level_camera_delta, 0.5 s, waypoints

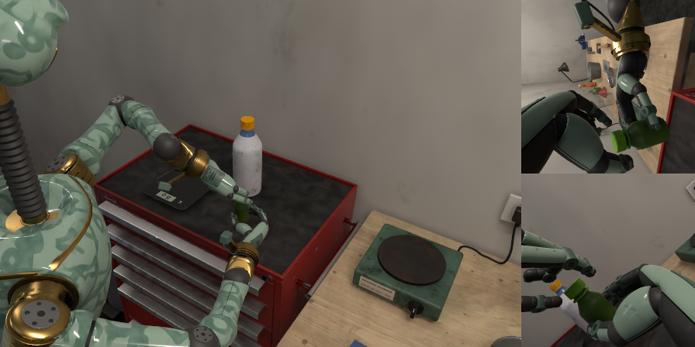R -29 694 819, -45 0 89, 89 2 45, 26, tips 12 19 104, 18 57 105, 5 58 105. L -36 645 817, 47 73 49, -74 3 68, 29, tips 12 -11 104, 13 -68 106, 5 -37 62. Camera 867, 1 58 81, 100 -2 0

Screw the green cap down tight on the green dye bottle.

R500500500500500500484t506535485i498476490m500488496 L503500502500489500501t500500501i500500500m500500500
